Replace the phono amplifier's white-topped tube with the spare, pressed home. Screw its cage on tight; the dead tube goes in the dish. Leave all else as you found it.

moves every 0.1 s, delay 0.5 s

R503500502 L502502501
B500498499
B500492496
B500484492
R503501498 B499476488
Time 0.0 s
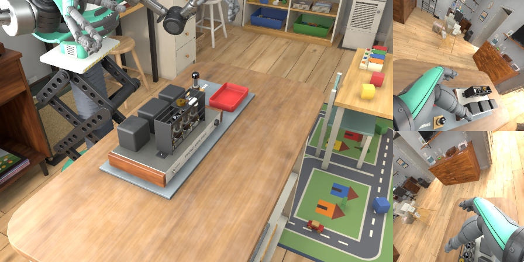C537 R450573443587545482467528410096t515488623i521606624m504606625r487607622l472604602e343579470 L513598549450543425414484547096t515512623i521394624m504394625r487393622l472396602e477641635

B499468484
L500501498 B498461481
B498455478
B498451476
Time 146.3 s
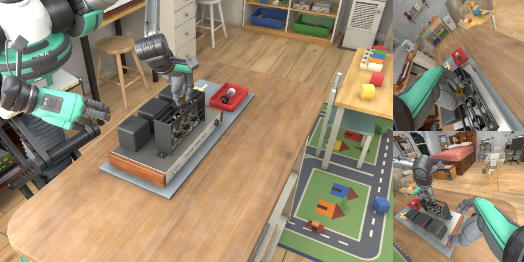C537 R435618423524570567594500467065t515507624i524587625m506587625r490540566l478539560e320611388 L488636467500600500435500424017t517471624i524441625m506437625r490457556l478458551e463561527

L499499501499560500500
L500499501499558500500
L500499502499556500500
L501499501499552500500e496517532
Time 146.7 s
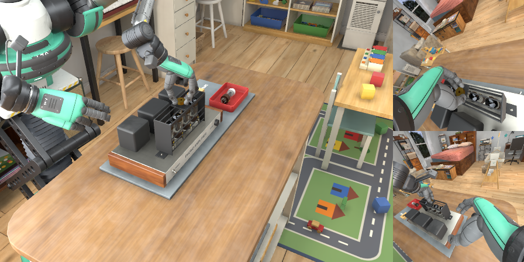C537 R436618422524570567594500467065t515507624i524587625m506587625r490540566l478539560e320610389 L487636466500600501400500497017t517470624i524441625m506437625r490457556l478458551e467561547

L502499501499547500500
L502499501499545500500e502521511
L502499501499545501500t497487496e507531504
Re500500500 L502499501499546501500e509535496
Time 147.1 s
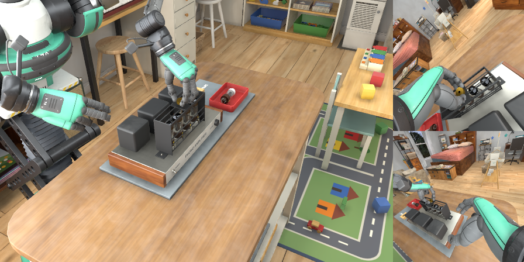C537 R436618423524571567594500467065t515507624i524587625m506587625r490540566l478539560e320611389 L486636466500600501429499570017t517471624i524440625m506437625r490457556l478458551e468571567

L503499500499549501500e511533485
L502500500499554501500
L502500500499558501500
L502500499499560501500
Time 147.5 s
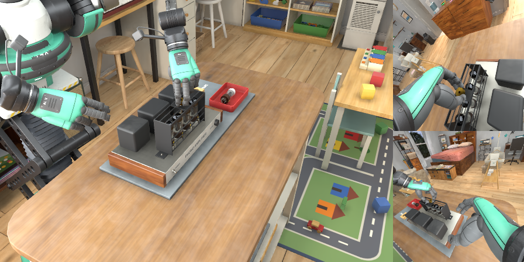C537 R435618423524571567594500467065t515507624i524587625m506587625r490540566l478539560e320611389 L486636467501600501486499599017t517471624i524441625m506438625r490457556l478458551e469579573

L502498499499548501500
L501495498500526501500
L501493498t495487496
hold
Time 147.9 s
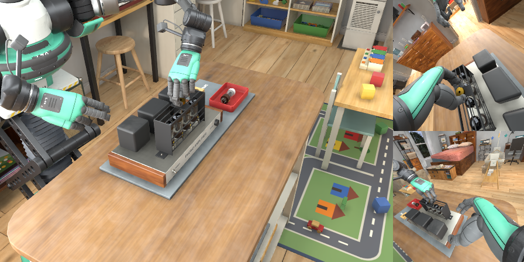C537 R435618423524571567594500467065t515507624i524587625m506587625r490540566l478539560e320611388 L486636467501600501555499584017t517471624i524441625m506438625r490457556l478458551e473589563

hold
hold
Lt502491498m500505499
Lt503491498i500503499
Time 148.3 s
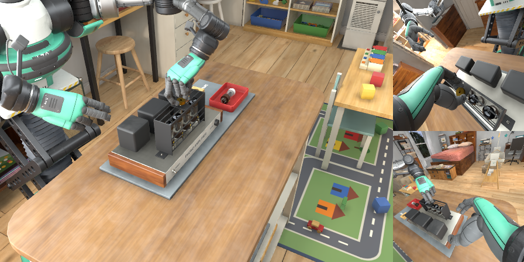C537 R436618423523571567594500467065t515507624i524587625m506587625r490540566l478539560e321611388 L486636468501600501585499552017t517471624i524440625m506437625r490457556l478458551e475591552

L501499499t503490497i500504499m500505498
L500498499
Lt501493498i499503499m500504498
Lt501495499i499502500m500503499
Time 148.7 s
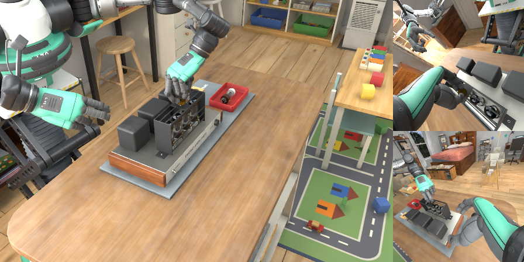C537 R435618423524571567594500467065t515507624i524587625m506587625r490540566l478539560e320611388 L486634467501600500585499552010t514466623i523444624m506440624r490457556l478458551e475591552

Lt501493498i499502499m500504498
Lt501492497i499503498
Lt501493498i499502499
Lt501495499i500501500m500502499l500500501
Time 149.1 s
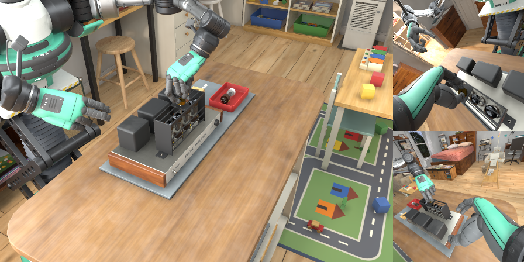C537 R436618423524571567594500467065t515507624i524587625m506587625r490540566l478539560e320611388 L486634467500600501585499553009t515466623i523444624m506440625r490457556l478458551e475591551

L500498500500501500500t500501500i500495501m500497500r500500503l501501503
Lt500508501i501489501m500492501r501504506l501502507
L500499500500501500500t500510501i500487501m500490501r501504507l501502505
L500501501t500509501r500502506l500501503e500498500
L500503501r500500504l500500502e499497502
L500503501500487500500
L499503501500466500500
L500502501500449500500r500500501l500500501
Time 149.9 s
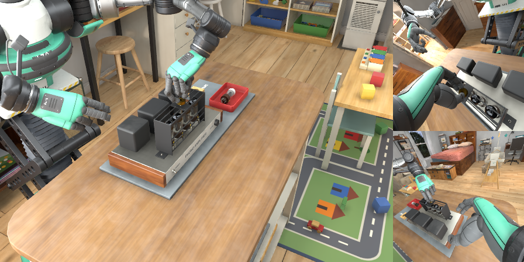C537 R436618423524571567594500467065t515507624i524587625m506587625r490540566l478539560e320611389 L486634467500600500586499552019t515470624i524437625m506435625r490459560l479460555e475591551

L500501501500442499500e488491548
L500500500499443499500
L499499499499447500500l501500501
L499499499499450500500
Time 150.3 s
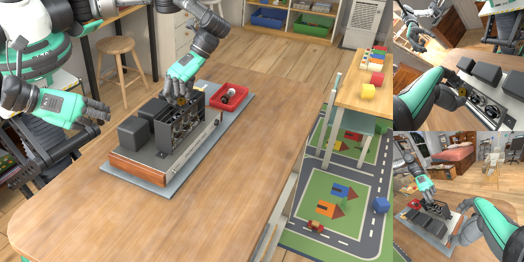C537 R436618422524570567594500467065t515507624i524587625m506587625r490540566l478539560e320610389 L486635467500600501574499567031t515476624i523430626m506430626r490460565l478461558e474590556

L500500499500451500500
L500500499500451499500e499488498
L500500499500449499500
L500500499500446499500e506485476
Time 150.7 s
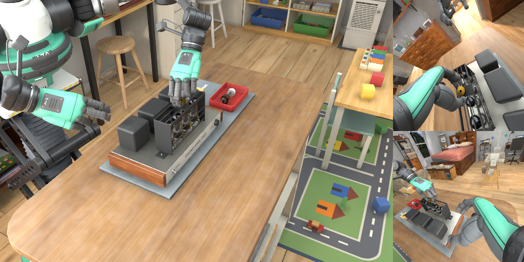C537 R436618423524571567594500467065t515507624i524587625m506587625r490540566l478539560e320611388 L486636467501600501515499599031t515476624i523430626m506430626r490460566l478461559e470587572

L501500500500444500500
L501499500500442500500e508485454
L501500500501441500500
L500500500502441500500e504489442
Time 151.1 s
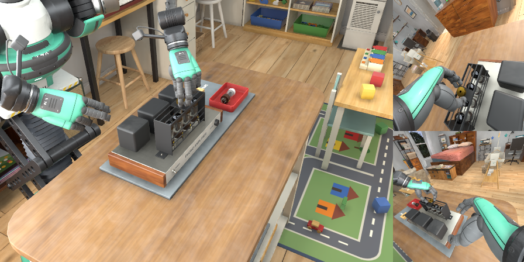C537 R436618423524571567594500467065t515507624i524587625m506587625r490540566l478539560e320611389 L486636467500600501449500586031t515476624i523430626m506430626r490460566l479461560e470582572

L499500500502441500500
L499500500502441500500e495489445
L498501501502441500500e488479448
L499499501501441500500e481471449
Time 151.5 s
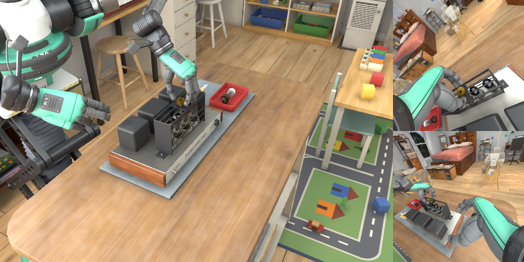C537 R436618423524571567594500467065t515507624i524587625m506587625r490540566l478539560e320611388 L487636467500600499403500526031t515476624i523430626m506430626r490460566l479461560e472577556

L499498500501441500500e482481457
L499498500501442500500e486494464
L499499500501452500500e490500474
L500500500500469500500e494501484
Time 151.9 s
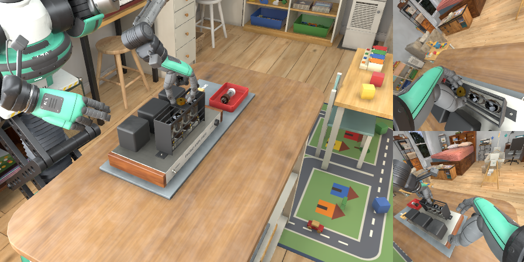C537 R436618423523571567594500467065t515507624i524587625m506587625r490540566l478539560e320611388 L487636467500600499415500448031t515476624i523430626m506430626r490460566l479461560e470572535

L500500500500484500500
hold
hold
hold
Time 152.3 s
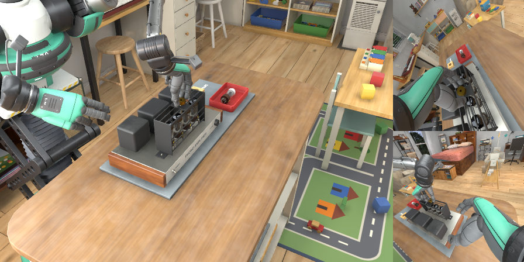C537 R435618422524571567594500467065t515507624i524587625m506587625r490540566l478539560e320610389 L487636467501600500479500402031t515476624i523430626m506430626r490460566l479461560e464568520

hold
hold
hold
L500500500
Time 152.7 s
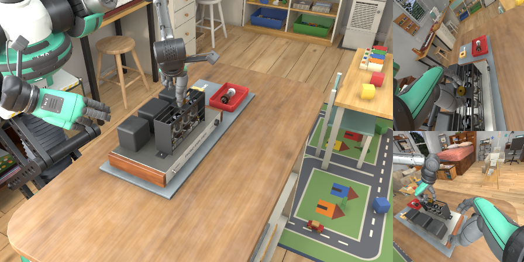C537 R436618423524571567594500467065t515507624i524587625m506587625r490540566l478539560e321611388 L487636467501600501500501400031t515476624i523430626m506430626r490460566l479461560e463568518

hold
hold
L500500500
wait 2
L500501501t500495500i500506500m500505500
L501503502500501500500
L501503502500502500500t500495500i500506500m500506500
Lt500495500i500507500m500506500
L500500501500501500500t500500499i500507500m500506500
L500500501500505500500t500497499i500502499m500502499
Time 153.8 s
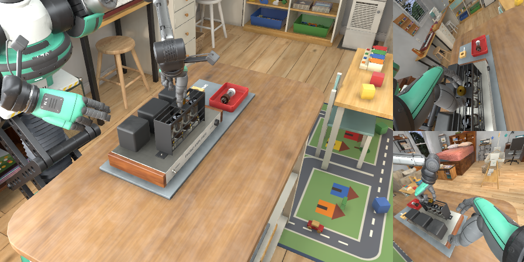C537 R436618423524571567594500467065t515507624i524587625m506587625r490540566l478539560e320611388 L487636467501600500499500400030t515476624i523431626m506431626r490460566l479461560e463568518

L500500500499524500500t501492498i499503498m500503498r500499498l500500498e498488508
L500500499499545500500t501486497i499503498m500503498r500500497
L499499499500557500500i499504498m500504498l500500497
L499499500500559500500i500505499m500505498r500500497e502484532
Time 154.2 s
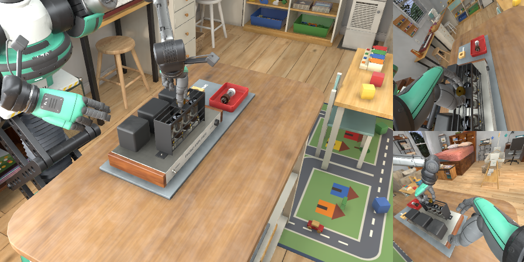C537 R436618423524571567594500467065t515507624i524587625m506587625r490540566l478539560e320611388 L487637468500600500497500400021t515473625i524438627m506437626r490460566l479461560e463568519

L500499500500559500500t499489497r500500497l501500498
L500499500500559500500i499506498l501499498
L500499500500559500500m500506498r500500497l501499498e509505553
L500499500499559500500
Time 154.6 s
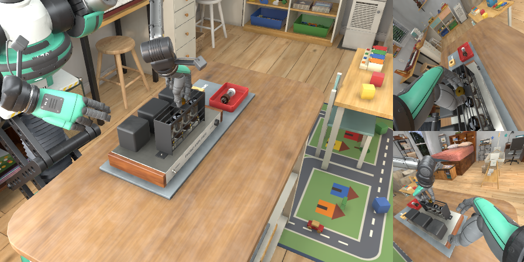C537 R436618422524570567594500467065t515507624i524587625m506587625r490540566l478539560e320611388 L487637467500600500448500414019t516471624i523438625m506437625r491460564l479461558e463563525

L499499500499559500500r499500497l500500498
L500499500499559500500e504528559
L500499500499557500500t499489497r500499498l500500498
L500499500499555500500
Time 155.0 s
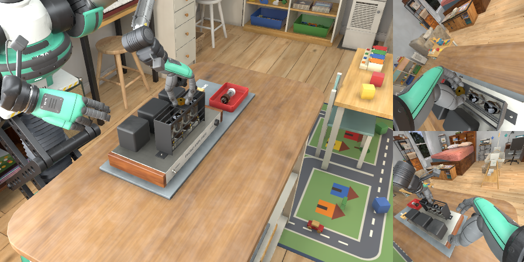C537 R435618423524570567594500467065t515507624i524587625m506587625r490540566l478539560e320611389 L487637467500600501402500479018t516471624i524438625m506436625r491460561l479460555e466561542

L500499500499551500500e496517529
L501499500499547501500r499499499l500499499
L501498500499545501500
L500499500499545500500e506528504
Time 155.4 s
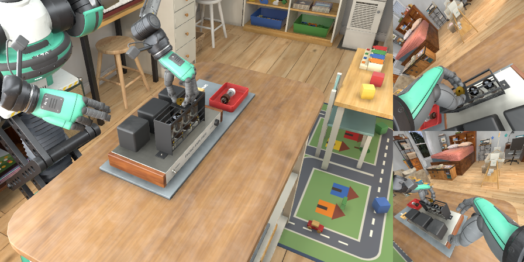C537 R436618423524571567594500467065t515507624i524587625m506587625r490540566l478539560e320611389 L486637467500600501424500565018t516471624i523438625m507436626r490460558l479460553e468570564

Re499500500 L500499500499545500500i500505499r500499499e509535496
L500499501500548501500e511536486
L500499501500554501500
L500500500500558501500
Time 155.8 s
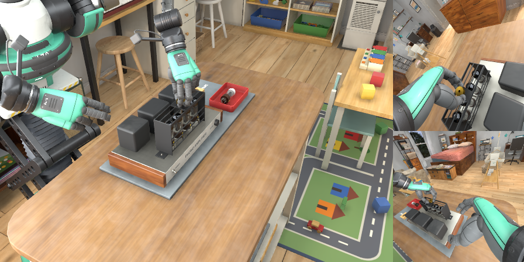C537 R436618423524571567594500467065t515507624i524587625m506587625r490540566l478539560e320611389 L486637467500600501472499596018t516471624i523439625m507437626r490459557l479459552e468577573

L499499500500560501500
L499499500500548501500e507503457
L499499500500526501500
hold
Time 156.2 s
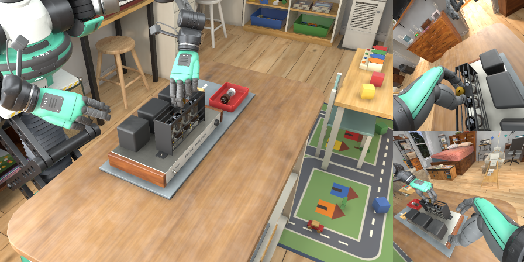C537 R436618423524571567594500467065t515507624i524587625m506587625r490540566l478539560e320611389 L486637467501600501537499593018t516471624i524439625m507437626r490458556l478459551e472589567

hold
L499499500501501500500
Lt498490497i499503499r500499499
hold
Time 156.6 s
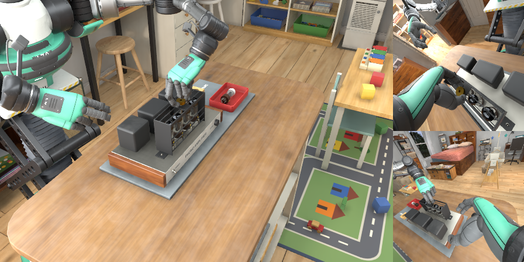C537 R436618423523571567594500467065t515507624i524587625m506587625r490540566l478539560e320611389 L486637467500600500584500554018t516471624i524439625m507437625r490458556l478459551e475591553

Lt498492498i499502499m500504498r500499500
L499498500500499500500t500497500i500501500m500501500r500501500
L499496500t501500500i500499500m500499500
L499496500500499500500t500501500m500498500
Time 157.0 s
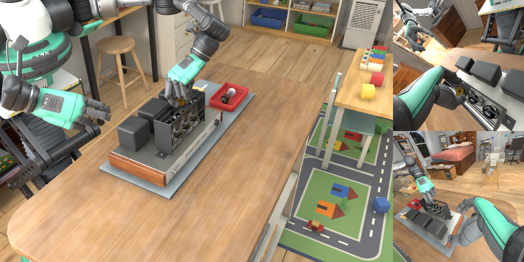C537 R436618423523571567594500467065t515507624i524587625m506587625r490540566l478539560e320611389 L486637467500600500585500552018t516471624i524439625m507437625r490458556l478459551e475591552

L500498500500495500500t500501500i500498500m500498500
L500500500500476500500t500502500i500497500m500497500
L501500500500456499500t500504499i500493500m500494500r500500502l500501501e494495538
L500499500500445499500t499504499i500493500r500500504l501502503
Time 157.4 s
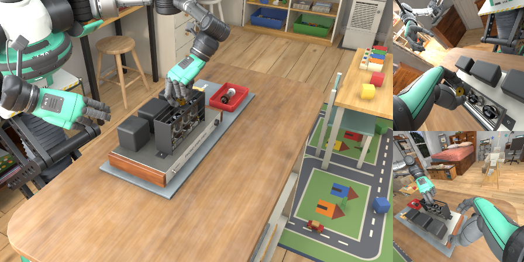C537 R436618423524571567594500467065t515507624i524587625m506587625r490540566l478539560e320611389 L486637467500600500585500553020t516473625i524439625m507436626r490458556l478459551e475591552

L500499500500443500500t499502500r499499505l500502505
L500499500499445500500t499500500r500501506
L500499499499449500500t500499500r500500504e491487521
L500499499499451500500l501500502
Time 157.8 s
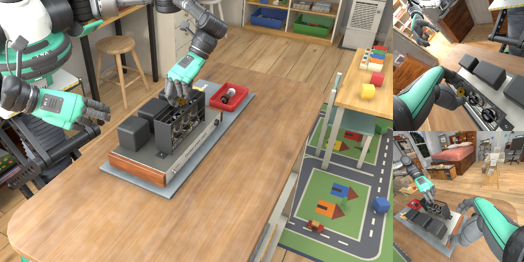C537 R436618422523570567594500467065t515507624i524587625m506587625r490540566l478539560e320611389 L486636467501600501565499576027t516475625i524435625m507433626r490458556l478459551e474590560

L500499499500451500500t500499500r500500502
Re499500500 L500500500500450500500l501500502e502496492
L500499500500447499500l500500502
L500500500501443499500r500501501
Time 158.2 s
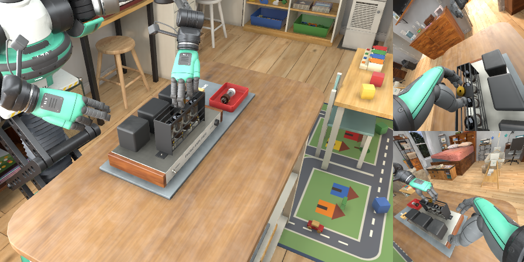C537 R436618423524571567594500467065t515507624i524587625m506587625r490540566l478539560e320611389 L486636467500600501496499600033t515477624i524430625m507429626r490459563l478461556e470587573

L501499500501441499500r500501501
L501500499501441500500
L500500500501442500500e506486446
L500500501501442500500
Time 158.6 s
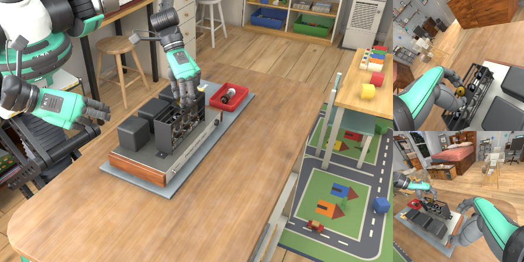C537 R436618423524571567594500467065t515507624i524587625m506587625r490540566l478539560e320611389 L486636467500600500426500567032t515477624i524430625m507429626r490459565l479461559e470584571

Re500499500 L500500501501441500500e496484445
L499501501502441501500e489475445
L499499501502441500500e483469447
L499499501502442500500e481475453
